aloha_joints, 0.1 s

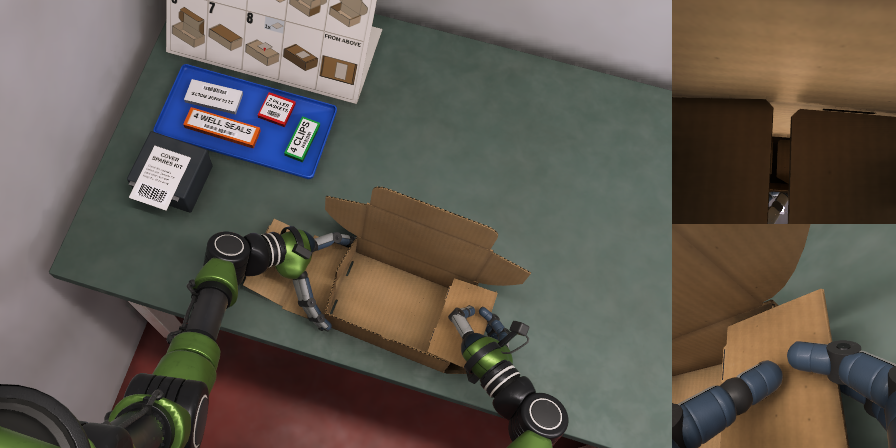R joints 9 -12 84 88 -59 34, 516 -142 939, 74 26 -62, -6 -89 -45, 16, tips 0 -10 138, 12 11 138, -12 37 146. L joints 10 10 51 80 -52 138, 516 96 882, -6 -83 -56, 100 -7 1, 126, tips 0 84 139, 12 -87 139, -12 -88 137. Torso joints 824. Base. Camera 140 -10 2218, 34 11 -94, 30 -95 0
[0.172, 0.173, 0.895, 1.392, -0.907, 2.412, 1.00, 0.000, 0.084, 0.139, 0.012, -0.087, 0.139, -0.012, -0.088, 0.137, 0.160, -0.212, 1.459, 1.535, -1.038, 0.592, 0.13, 0.000, -0.010, 0.138, 0.012, 0.011, 0.138, -0.012, 0.037, 0.146, 0.824, 0.000, 0.000, 0.000]

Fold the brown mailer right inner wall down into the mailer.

[0.167, 0.181, 0.883, 1.391, -0.909, 2.411, 1.00, 0.000, 0.077, 0.143, 0.012, -0.086, 0.139, -0.012, -0.081, 0.142, 0.146, -0.183, 1.365, 1.622, -1.057, 0.545, 0.30, 0.000, -0.028, 0.145, 0.012, 0.026, 0.145, -0.012, 0.025, 0.146, 0.823, 0.000, 0.000, 0.000]
